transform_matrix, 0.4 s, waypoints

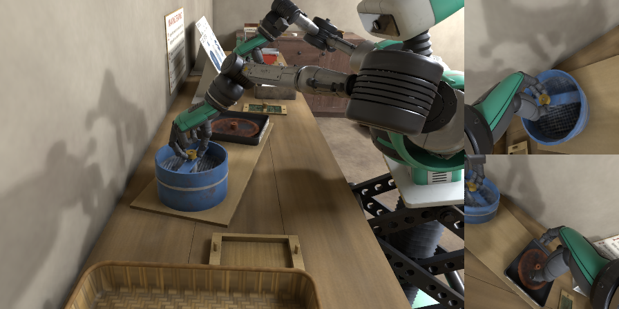R 520 -88 213, -1 0 -100, 99 16 -1, 70, tips 15 4 124, 23 89 125, 7 89 125, -10 40 66, -21 39 59. L 598 206 120, 1 0 -100, -97 -22 -1, 18, tips 14 -31 124, 24 -65 125, 6 -63 125, -10 -42 56, -22 -42 51. Base. Camera 391 866 486, 15 -87 -48, -98 -18 2
right matrix: -0.155 0.988 -0.005 0.520 0.988 0.155 -0.002 -0.088 -0.001 -0.006 -1.000 0.213; gripper: 0.070; thumb: 0.015 0.004 0.124; index: 0.023 0.089 0.125; middle: 0.007 0.089 0.125; ring: -0.010 0.040 0.066; little: -0.021 0.039 0.059
left matrix: 0.225 -0.974 0.006 0.598 -0.974 -0.225 0.001 0.206 0.000 -0.006 -1.000 0.120; gripper: 0.018; thumb: 0.014 -0.031 0.124; index: 0.024 -0.065 0.125; middle: 0.006 -0.063 0.125; ring: -0.010 -0.042 0.056; little: -0.022 -0.042 0.051
base: 0.000 0.000 0.000

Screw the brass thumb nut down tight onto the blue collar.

right matrix: -0.155 0.988 -0.003 0.520 0.988 0.155 -0.005 -0.089 -0.004 -0.004 -1.000 0.213
left matrix: -0.528 -0.849 0.000 0.597 -0.849 0.528 0.003 0.206 -0.002 0.001 -1.000 0.119; gripper: 0.003; thumb: 0.017 -0.045 0.119; index: 0.023 -0.055 0.122; middle: 0.006 -0.056 0.122; ring: -0.011 -0.042 0.056
base: 0.000 0.000 -0.001
